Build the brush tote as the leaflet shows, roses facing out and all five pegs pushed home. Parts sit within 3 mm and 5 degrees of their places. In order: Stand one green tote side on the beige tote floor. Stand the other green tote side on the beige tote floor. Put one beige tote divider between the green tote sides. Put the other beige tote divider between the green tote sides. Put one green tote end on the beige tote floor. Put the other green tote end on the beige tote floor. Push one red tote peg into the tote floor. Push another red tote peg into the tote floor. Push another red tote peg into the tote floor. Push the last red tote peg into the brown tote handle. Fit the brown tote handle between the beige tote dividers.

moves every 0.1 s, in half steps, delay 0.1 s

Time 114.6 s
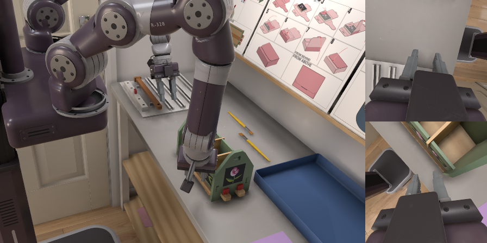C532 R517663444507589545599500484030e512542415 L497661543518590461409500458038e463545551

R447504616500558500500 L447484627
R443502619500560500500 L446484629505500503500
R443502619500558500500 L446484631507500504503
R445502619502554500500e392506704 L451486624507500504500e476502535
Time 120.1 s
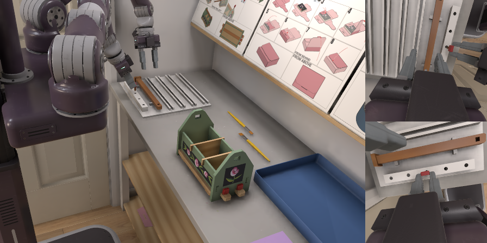C532 R460668580540590517542499409017e441572516 L477655594514593468409500458041e444545577

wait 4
R497498497
hold
hold
hold
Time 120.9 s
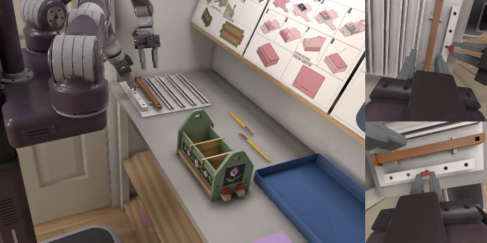C532 R460668580540590517542499409017e441572516 L477655594514593468409500458041e444545577

R505498486 L495514495
R511496470500498500500 L490532492
R520494450500496500500 L485552491
R529492427500496500500 L483564490502500500497
R539492401500496500500 L483570490
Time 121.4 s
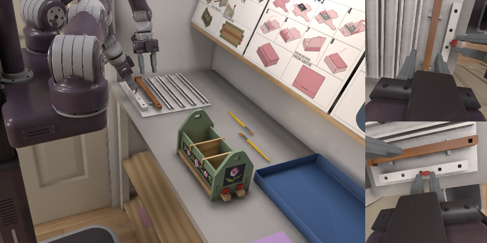C532 R462668574539590518543499410017e442566515 L476661593514593467409499458041e444550579

R547490383500494498500 L487568491
R549492374498494499500 L493556496
R548492370498494499500 L498538499
R550492370498494500500 L500518498
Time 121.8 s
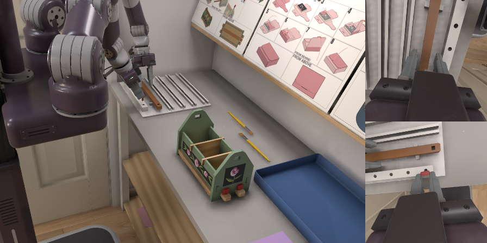C532 R472666552539590521548500412017e448552510 L473675592514594468409499458038e445560582

R550492370498494500500 L499504496502500500462
R552492369498494499500
R552492371500494498500 L500494498
R553492373500494498500 L500474498
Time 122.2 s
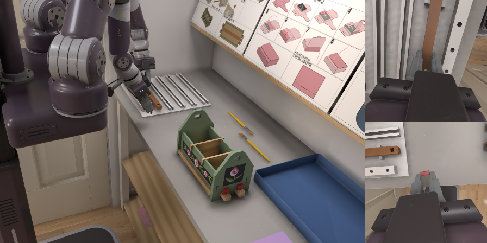C532 R482665526537590522552499415017e458544501 L473678592514594468409500458019e446562583

R551492374500494498500 L501450496
R553488373500494498500 L508432484
R555484373500492498500 L516426465
R557478374501492498500 L529438443
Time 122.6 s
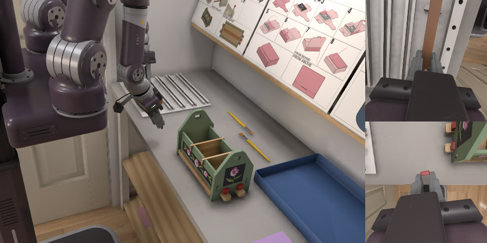C532 R494662497535590524557500418017e478541484 L474668590515594469409500458019e445551578

R558472378501492496500 L538456429498500500500
R561466382501490496500 L542470419
R563460383501490496500 L543476417
R565458383501490496500 L543478415
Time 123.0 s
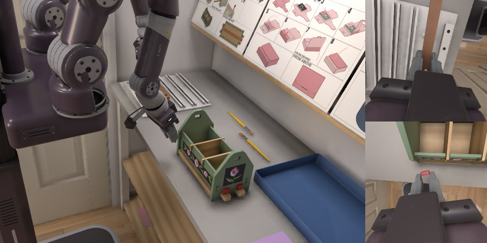C532 R503657475534590528562501422017e492537464 L481660577514594469409500458019e449544571

R563458383501490496500 L543478415498498499500
R563456383501490496500 L543478417
R563456383501490496500 L544478419
R563456383501490496500 L544480419
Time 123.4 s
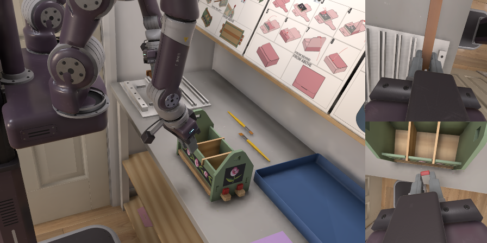C532 R516649452533588533568502427017e496528433 L490655560514594469410500457019e456539559

R563456383501490496500 L544480419
R561458388499490496500 L539480426
R554462396499490496500 L533482436
R542468419500492498500 L522488457
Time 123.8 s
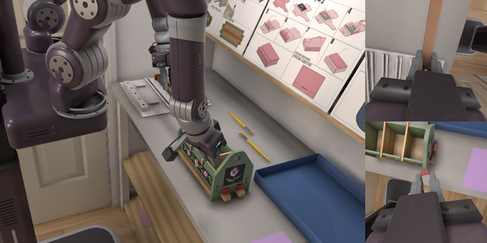C532 R530639427532587538575501433017e493522412 L500651542514594469410499457019e461536545

R529476443500494498500 L513494476
R516484467 L504496493
R510490481
R504494491500500500500
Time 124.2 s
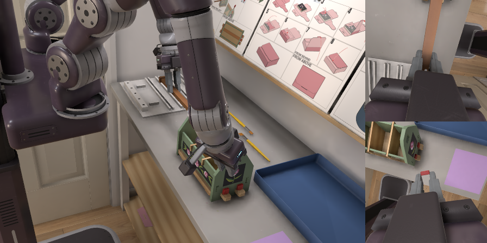C532 R536635416531587539577501436017e493522408 L503650537514594468410499457019e462535543

hold
hold
hold
hold
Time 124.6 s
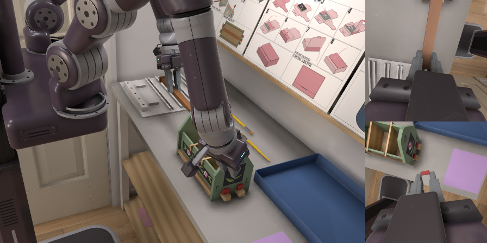C532 R536635415531587539577501436017e493522408 L503650537514594468410499457019e462535543

hold
R497498503 L496500501
R497496505 L495500503
R497496505
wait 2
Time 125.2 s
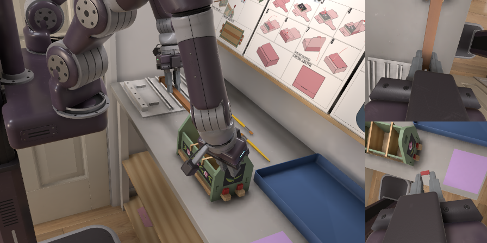C532 R536635416531587539577501436017e493522408 L503650538514594468410499457019e462535544

hold
Re511496493 L501496498e508496500
L502494493
L504496491
R496500501 L502498491
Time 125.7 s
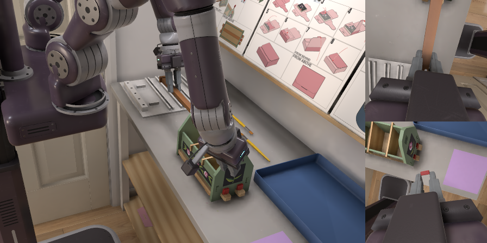C532 R536635416531587539577501436017e494521407 L503650537514594468410499457019e463535543

L500496494
L499498496
hold
L500500498
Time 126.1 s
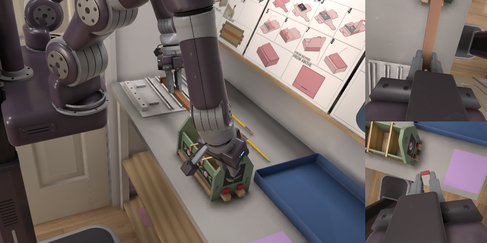C532 R536635416531587539577501436017e494521407 L504650535514594468410499457019e463535542

hold
L500498498
L500496498
L499496496
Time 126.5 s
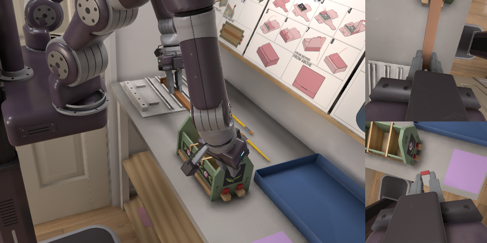C532 R536635416531587539577501436017e494521407 L504650535514594468410499457019e463535542

L499498496
L499498496500500500500
hold
L498498499
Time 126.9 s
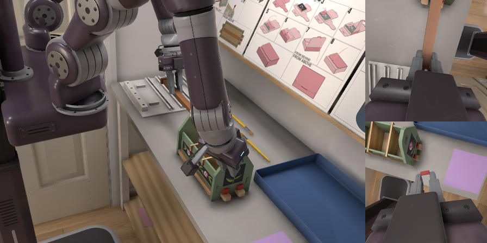C532 R536635416531587539577501436017e494521407 L505650534514594468410499457019e464535541

hold
hold
L503498489
L510498475
L517498461
